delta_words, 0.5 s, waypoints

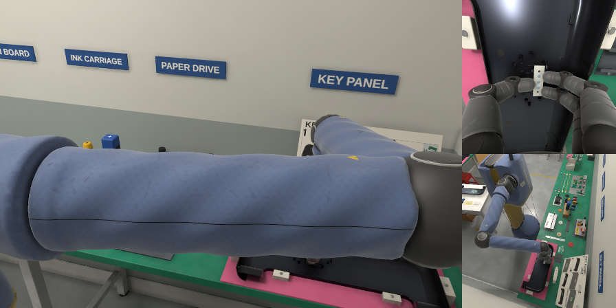R 235 668 732, 1 100 3, 24 -4 97, 11, tips 0 -18 158, 15 15 160, -15 15 160. Base. Camera 680, 1 45 89, 100 -2 0

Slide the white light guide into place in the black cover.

R left 2 up 8 near 6 tipnear 2 cw 1 tipleft 1 close 11t500502499i500498499m500497498 B500500500
